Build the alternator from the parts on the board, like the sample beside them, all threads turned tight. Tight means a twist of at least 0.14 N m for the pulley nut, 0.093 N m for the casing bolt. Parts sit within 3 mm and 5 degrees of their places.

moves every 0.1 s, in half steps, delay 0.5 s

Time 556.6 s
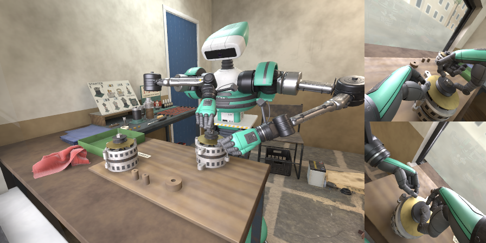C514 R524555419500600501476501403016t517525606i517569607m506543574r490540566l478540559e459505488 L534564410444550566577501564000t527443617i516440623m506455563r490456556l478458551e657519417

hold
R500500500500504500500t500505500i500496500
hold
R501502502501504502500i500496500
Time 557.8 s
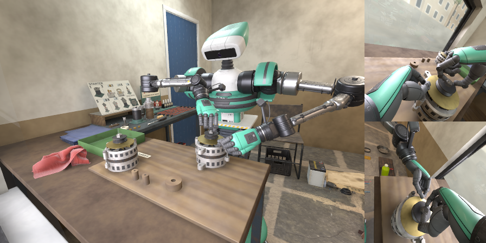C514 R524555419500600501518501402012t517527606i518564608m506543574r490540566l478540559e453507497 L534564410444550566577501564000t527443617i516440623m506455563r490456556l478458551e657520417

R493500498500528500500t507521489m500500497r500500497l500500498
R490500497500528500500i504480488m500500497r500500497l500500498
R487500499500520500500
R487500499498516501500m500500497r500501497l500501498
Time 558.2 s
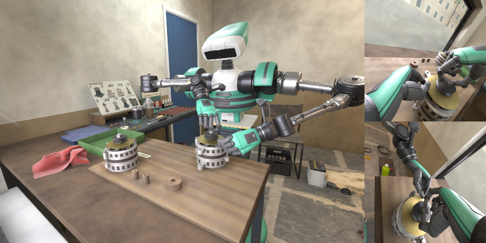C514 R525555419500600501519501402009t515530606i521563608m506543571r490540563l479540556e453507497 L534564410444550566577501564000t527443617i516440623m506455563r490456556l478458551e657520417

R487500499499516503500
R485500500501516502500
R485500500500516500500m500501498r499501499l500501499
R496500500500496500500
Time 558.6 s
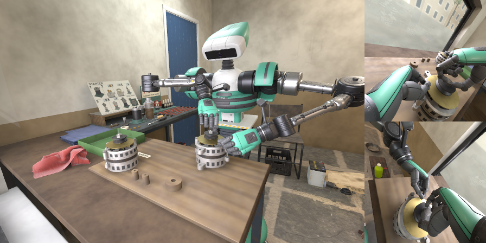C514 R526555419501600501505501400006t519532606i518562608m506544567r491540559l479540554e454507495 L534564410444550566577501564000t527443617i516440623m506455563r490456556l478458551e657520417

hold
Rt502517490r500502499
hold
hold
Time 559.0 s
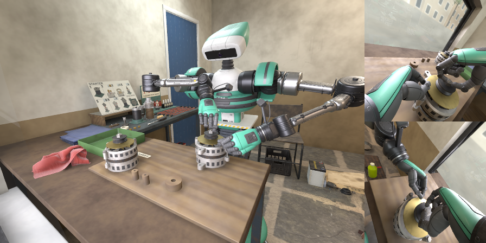C514 R526555419500600501496501400005t519532606i518562608m506544564r491541557l479541552e455506493 L534564410444550566577501564000t527443617i516440623m506455563r490456556l478458551e657520417

R498500501500500500500
hold
R496500500t502517490i504483490
Rt501513494i502488495m500501500
hold
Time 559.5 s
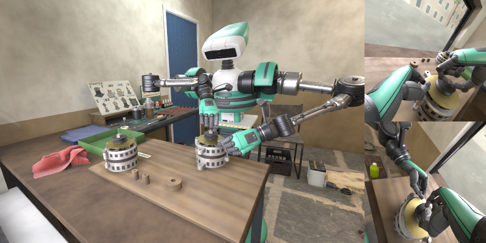C514 R527555419500600501500501400004t518533606i518560607m506545563r490543556l478542551e455506493 L534564410444550566577501564000t527443617i516441623m506455563r490456556l478458551e657520417

Rt502515492i503487493
Rt501514491i502488492
Rt500504497i500498497m500498503r500499502l500500501
Rt499491501i498512501m500499508r500498507l500499503
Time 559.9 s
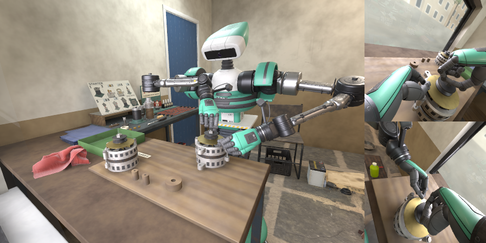C514 R526555419500600501500501400000t519540602i520552603m506544563r490543556l478542551e455506493 L534564410444550566577501564000t528443617i516441623m506455563r490456556l478458551e657520417

Rt499483502i498518502m500499507r500498506l501498505
Rt499485502i498516503l500499504
Rt499489502m500500502r500500502
Rt499496501m500500504r500500502l500500502
Rt500499500r500500502
Rt500501500i500499500r500500502l500500502
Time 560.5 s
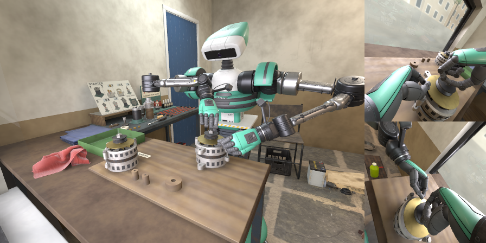C514 R526555419500600501500501400000t518540604i519554605m506544566r490542559l478541553e455507493 L534564410444550566577501564000t528443617i516441623m506455563r490456556l478458551e657520417

Rl500500501
Rr500499501l501500501
hold
Rl501499501
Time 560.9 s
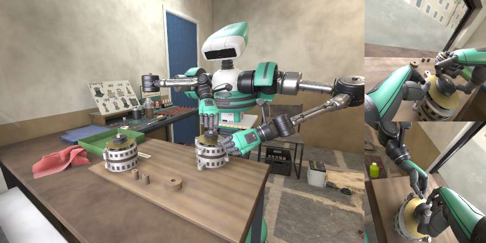C514 R526555419500600501500501400018t517524607i517570608m506544572r490541563l478540557e455507493 L534564410444550566577501564000t528443617i516441623m506455563r490456556l478458551e657520417

hold
R497500499499492498500
R496500500499468498500
R495500498498444501500
R497498499498432501500
R499498498499442498500
R497498499499466498500
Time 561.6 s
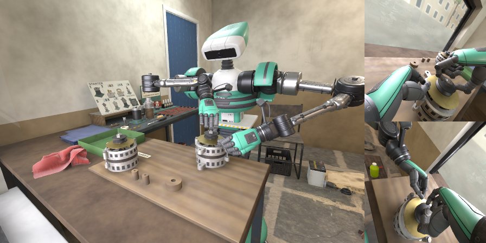C514 R526555419500600501500501400016t517525607i517569608m506544574r490540566l479539560e455507493 L534564410444550566577501564000t528443617i516441623m506455563r490456556l478458551e657520417

hold
hold
hold
hold
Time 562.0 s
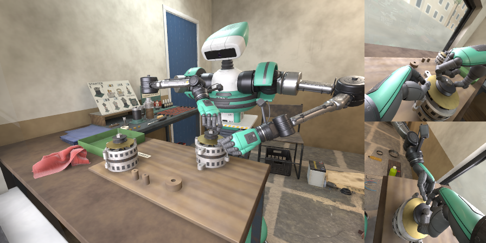C514 R526555419500600500538500407016t517525607i517569608m506544574r490540566l479539560e452509497 L534564410444550566577501564000t528443617i516441623m506455563r490456556l478458551e657520417

hold
R497502499
hold
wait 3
L498516507
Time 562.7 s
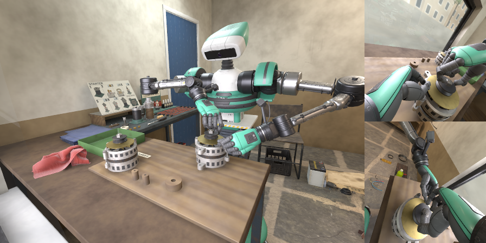C514 R526554419500600500546500411016t517525607i517569608m506544574r490540566l479539560e452510498 L534564410444550566577501564000t528443617i516441623m506455563r490456556l478458551e657520417

R500500500
L501518508
L501518508
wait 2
R493500498t500504500i500496500
R489498498501502502500t500505500i500495500
Rt501504500i501495500 L501520508
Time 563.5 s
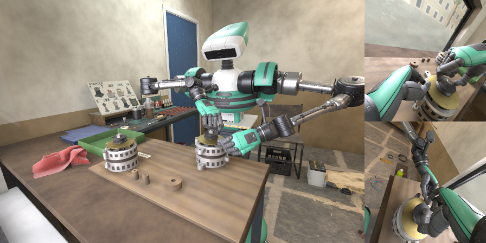C514 R526555419500600500546500411016t517525607i517569608m506544574r490540566l479539560e452510498 L534564410444550566577501564000t528443617i516442623m506455563r490456556l478458551e657520417

Rt500498499i500495500
R497500499t500497499i501495500
Ri501495500
Ri501495500
Ri500495500
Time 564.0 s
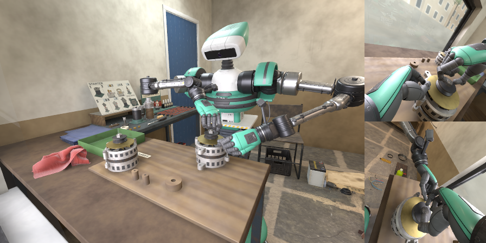C514 R525554419499600500545501411011t517528607i517565608m506544574r490540566l479539560e451510499 L534564410444550566577501564000t528443617i516442623m506455563r490456556l478458551e657520417

Ri500495500
R497502499500502500500t500504499i500497498
R498502501500516500500t501512496i502490493m500500497r500501498l500500498e500490500
R496502501502528499500t502519493i504484489r500500497l500500497
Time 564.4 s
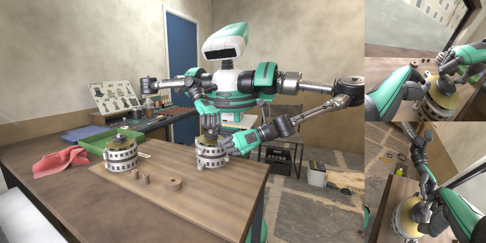C514 R524554419499600500545501411011t517525606i519559608m506544574r490540566l479539560e451510499 L534564410444550566577502564000t528443617i516442623m506455563r490456556l478458551e657520417

R497502503502536499500t502516493i504483488m500500497r500500497l501500497
R497502503500538500500t502513495i504481488m500500497r500500497l501501497
R496500506500538500500t501508497i504481488m500500497r500500497
R497500508500538500500t501508496i504481488m500500497r500500497l500500498 L501518508
R497502508500538500500t501510495i504480486m500500497r500500497l500500498e509488486
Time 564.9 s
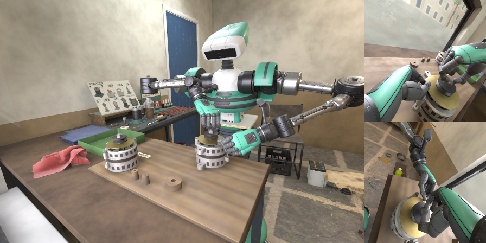C514 R524554419499600500542500409005t517530605i519556607m507544573r490540565l479539559e452509499 L534564410444550566577502564000t528443617i516442623m506455563r490456556l478458551e657520417

R495504509502538499500t502511494i505479485m500500497l500500498
R495504509502538499500i505479485m500500497r500501498l500501498
R495504509503538501500t501510494i504480486m500500497r500501498l500501498
R495504509501538502500t501506497i504483490m500500497r500501497l500501498
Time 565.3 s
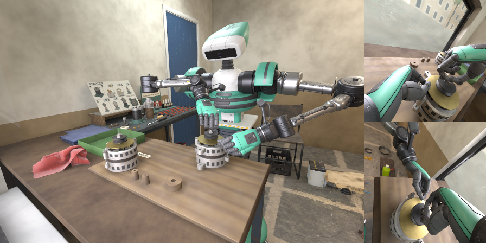C514 R525554418500600500517500401000t519543601i519553607m507544569r490540561l479540555e453508496 L534564410444549566577502564000t528443617i517442623m506455563r490456556l478458551e657520417

R494504511501538502500t500502499i502487493m500500497l500501498
R494506511502538499500t500497501i502492495m500501497r499501497l500501498
R493506509502538499500t500495502i501494497m500501499r499501499
R497506508502538499500t499495502m500501502r499502501l500500501e522494474
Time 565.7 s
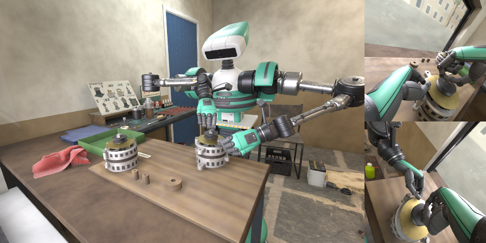C514 R525554418500600500491500400000t519543602i519553608m507544565r491540558l479540553e456506492 L534564410444549566577501564000t528443617i517442623m506455563r490456556l478458551e657520417

R498506507501538502500t499500500i498492495m500500505r500501504l501499503
R495506509503538501500t501510495i502484489m500499505r500500504l501499504
R493506509503538501500t502517490i504479483m500500502r500500502l501500502
R494504511502538499500m500500499r500500499l500501499
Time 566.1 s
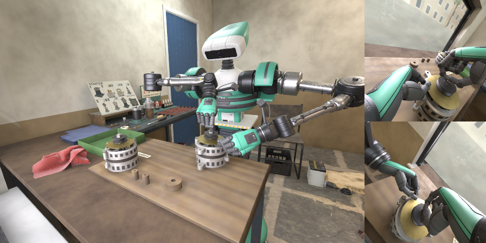C514 R524554418500600500465500406000t519541603i521552609m507544561r490541555l478542550e459505487 L534564410444549566577502564000t528443617i517442623m506455563r490456556l478458551e657520417

R496504512500536500500i505480484r500501498e519484484
R496504512501522502500t503515491m500500498r500501498 L501516508
Ri504482486l500500499
R496504512502502499500
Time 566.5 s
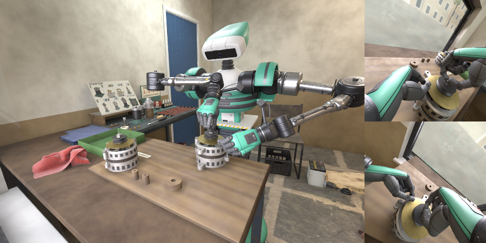C514 R525554418500600500442500419000t518540603i519551608m507544565r490542558l479541552e464504482 L534564410444549566577501564000t528443617i517442623m506455563r490456556l478458551e657520417

hold
L501518508
Rr500500499
hold
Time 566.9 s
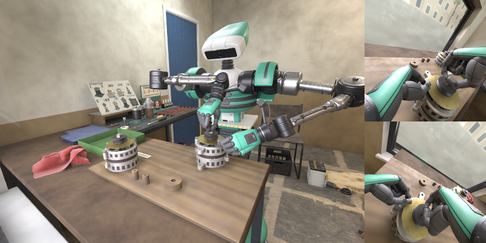C514 R525554418500600500425500434000t517541604i519550608m507544564r490543557l478542552e469502478 L534564410444549566577501564000t528443617i517442622m506455563r490456556l478458551e657520417

hold
R497498503500500500500
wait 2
Rt503517489
R499502498
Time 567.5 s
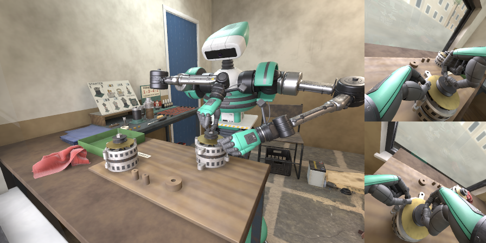C514 R525554418501600500424501435000t517541604i519551608m507545563r490543556l478542551e469502478 L534564410444549566577501564000t528443617i517442622m506455563r490456556l478458551e657520417

L501518508
Rt503516489i504484487
Rt503515489i504485487
Rt502511493i503490491m500500501r500500501l500500501
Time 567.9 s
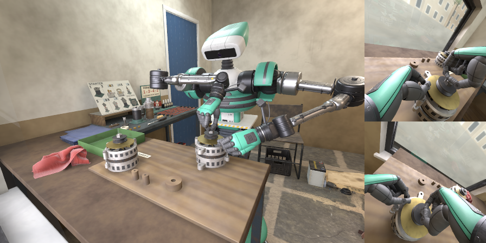C514 R524554419501600500424501435000t518540604i520549607m507544563r490543556l478542551e469502478 L534564410444550566577501564000t528443617i516442622m506455563r490456556l478458551e657520417

Rt500499499i500505498m500500502r500497503l500499503
Rt499487501i498519501m499500506r500497506l500499505
Rt499481503i498522502m499499509r500499505l501498507
Rt499485502i498515502r500500504
Rt500493501m500500505l501499503
Rr500500502
Rt501500500i500499500r500500502l500500501
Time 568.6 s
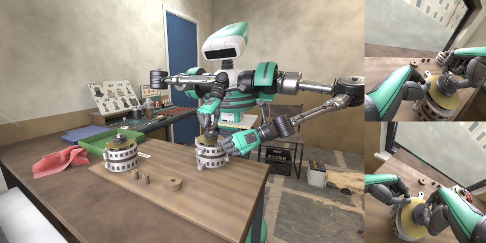C514 R524554418501600500424501435000t517540603i519553606m507544565r490541558l478541553e469502478 L534564410444550566577501564000t528443617i516442622m506455563r490456556l478458551e657520417

Rt500501500r500500502
Rr500500502
hold
hold
Rt500501501i500499500
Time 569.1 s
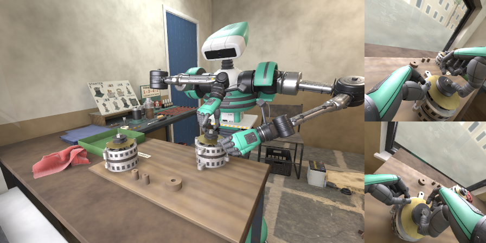C514 R524554418501600500424501435019t517523606i517571608m506544574r490540564l479539559e469502478 L534564410444550566577501564000t528443617i516442622m506455563r490456556l478458551e657520417

hold
Rt500501500
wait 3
R499502503500472500500
R498504505500432500500
R496504506500408500500e437504565
R497502503500400500500
R500500500499400498500
R501500497499400498500e458516562
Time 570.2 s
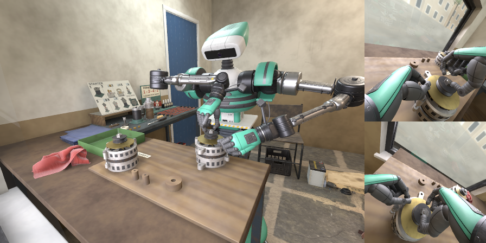C514 R524554418501600500424501435016t517525606i517569608m506544574r490540566l478539560e469502478 L534564410444550566577501564000t528443617i516442622m506455563r490456556l478458551e657520417

R501498497497428497500
R499498498497466497500
hold
hold
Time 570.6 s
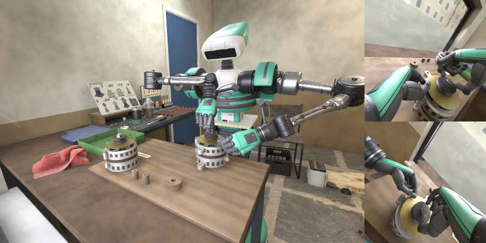C514 R524554419499600501471501404016t517525606i517569608m506544574r490540566l478539560e458503489 L534564410444550566577501564000t528443617i517442622m506455563r490456556l478458551e657520417

R499500498500500500500
hold
R499500498t500503500i500496500
R499500498500502500500t501504500i501495500
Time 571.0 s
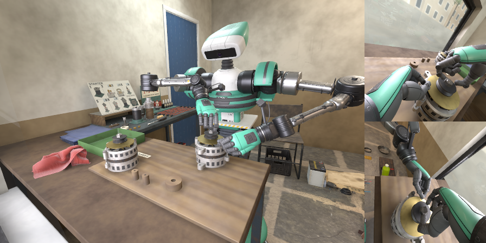C514 R524554419500600500520500402016t517525606i517569608m506544574r490540566l478539560e453506497 L534564410444550566577501564000t528443617i516442622m506455563r490456556l478458551e657520417

R499500498500504500500i501495500
Rt500503500i500495500
Rt500498500i500495500
R501502497i500495500
Rt501505498i501495497m500500499r500500499l500500499
Rt501514495i502488493m500500497r500500497l501500497 L500520506
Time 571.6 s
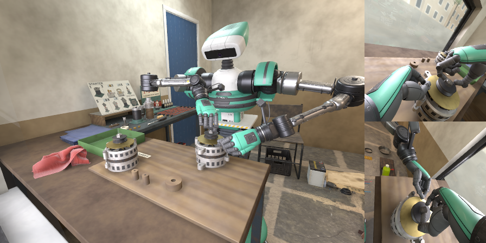C514 R524554419500600500520500402012t517527606i518565608m506544574r490540566l478539560e453506497 L534564410444550566577501564000t528443617i517442622m506455563r490456556l478458551e657520417

Rt502521491i504482488
Rt503520490i505480486m500500497r500500497l501501497
R499502498500504500500t503522489i505478485m500500497r500500497
R499502498500518500500m500500497r500500497l500500498
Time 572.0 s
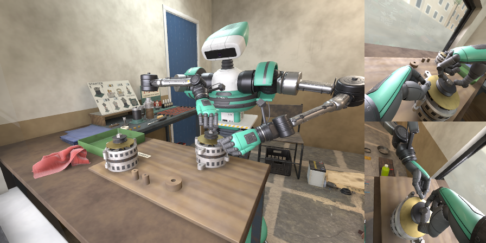C514 R524554419500600500519500402011t517526606i518561609m506544574r490540566l478539560e453506497 L534564410444550566577501564000t528443617i517442622m506455563r490456556l478458551e657520417

R498502501502530499500i505479487m500500497r500500497l500500498
R498502501502536499500m500500497r500500497l500500498
R497504499500528500500m500500497r500501497l500501498
Rt504518490m500500497l500501498e507494491
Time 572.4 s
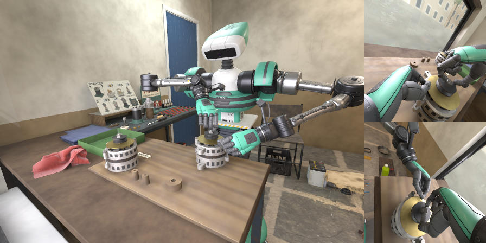C514 R524554419500600500519500402007t517531606i518562609m506544570r490540562l479540556e453506497 L534564410444550566577502564000t528443617i517443622m506455563r490456556l478458551e657520417

R500504500m500500497l500501498
Rm500501498r499501499
R499500498500500500500l500501499
Rr499501499
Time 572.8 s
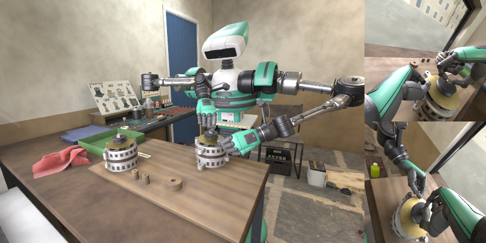C514 R524554419500600500499500400005t516533606i518561609m506544566r490540559l479540553e454505495 L534564410444550566577502564000t528443617i517443622m506455563r490456556l478458551e657520417

Rt504518489r500501499
R499502496t502514493i502489494r500501499
Ri502488494
Rt502513494i502489495m500501499r500501499l500500499
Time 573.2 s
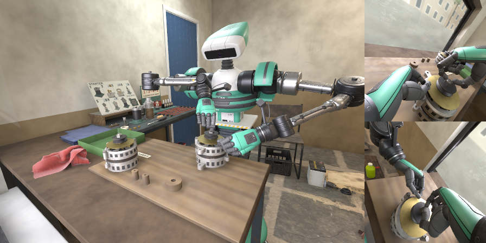C514 R524554419500600500495500400005t516533606i518561609m506544563r490542557l478541551e455504494 L534564410444550566577502564000t528443617i517443622m506455563r490456556l478458551e657520417

Rt502510494i502491495m500500498r500501498
R497502499500504500500t501505497i501496497m500499500r500499500
R498502501500510500500t500494500i499509501m500498506r500497503l501498503
R498502501500514500500t500486503i498519503m500498511r500496507l501497507
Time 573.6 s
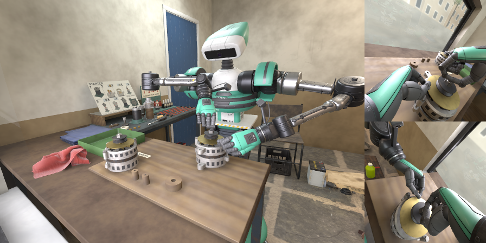C514 R524554419500600500495500400000t518540603i520550604m506545563r490543556l478542551e455504494 L534564410444550566577501564000t528443617i517443622m506455563r490456556l478458551e657520417

R498500501500514500500t499484503i497519503m500500508r500499507
R498500501500510500500t499488502m500501506r500500505
Ri499504500r500500502l500500502
Rt500499500m500500502r500500502l500500502
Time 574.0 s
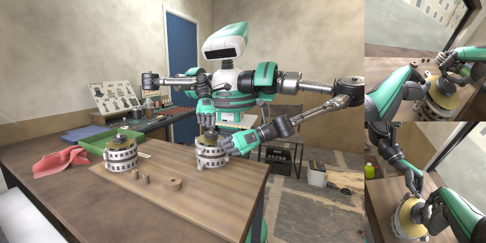C514 R524554419500600500493500400000t518540604i521550605m506544562r490542555l478542550e455504494 L534564410444550566577502564000t528443617i517443622m506455563r490456556l478458551e657520417

Ri499500500r500500502
R499502498i500499500r500500502l501500502
R499504498t500501500
R497506499i500499500
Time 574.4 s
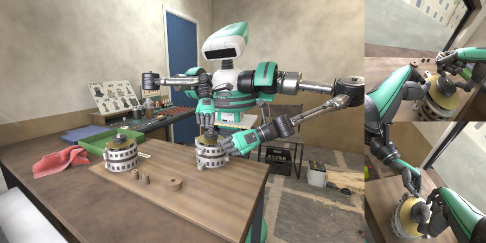C514 R524554419500600499485499401018t517524606i518570608m506544573r490540563l478539557e456504492 L534564410444550566577502564000t528443617i517443622m506455563r490456556l478458551e657520417

R497506499
hold
hold
hold
Rt500504500i500496500
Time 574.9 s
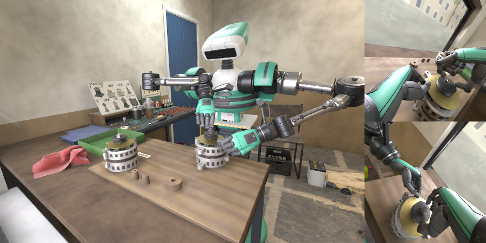C514 R524554419500600499485499401017t517524606i517569608m506543574r490540566l479539560e456504492 L534564410444550566577502564000t528443617i517443622m506455563r490456556l478458551e657520417

Ri500495500
Ri501495500
Rt501502500i501495500
Rt500502500i500495500
Rt500501500i500495500
Rt500504498i501495497m500500499r500501500l500500499
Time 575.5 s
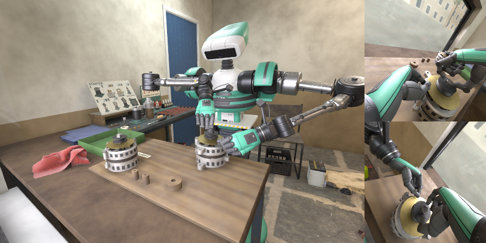C514 R524555419500600499485499401015t517525606i517568608m506543574r490540566l479539560e456504492 L534564410444550566577502564000t528443617i517443622m506455563r490456556l478458551e657520417

Rt501512494i502488493m500500497r500501498l500500498
Rt502519489i504482488m500500497r500500497l500500497
Rt502519489m500500497r500500497l501500497
Rt502521488i504479487m500500497r500500497
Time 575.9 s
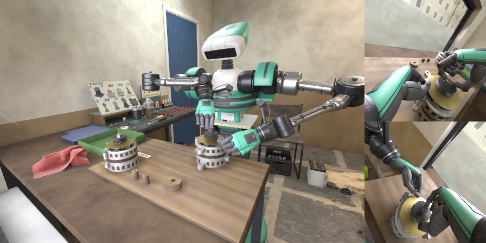C514 R524555419500600499485499401009t517529607i518562608m506543574r490540566l479539560e456504492 L534564410444550566577502564000t528443617i517443622m506455563r490456556l478458551e657520417

Rm500500497r500500497l501501498
Ri504479487m500500497r500500497l500500498
Rm500500497r500500497l500500498
hold
Rm500500497r500501498l500501498
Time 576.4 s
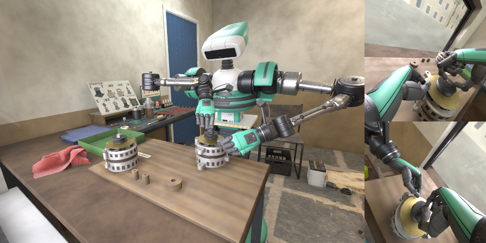C514 R524555419500600499485499401008t518530607i518562608m506543570r490540562l479539556e456504492 L534564410444550566577502564000t528443617i517443622m506455563r490456556l478458551e657520417

hold
hold
Rm500501499r499501499l500501499
hold
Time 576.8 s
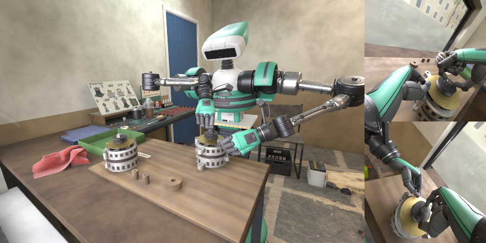C514 R524555419500600499485499401008t518530607i518562608m506544566r490540559l479539554e456504492 L534564410444550566577502564000t528443617i517443622m506455563r490456556l478458551e657520417

hold
Rm500501499r500501499l500501499
hold
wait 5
R499502498502504499500
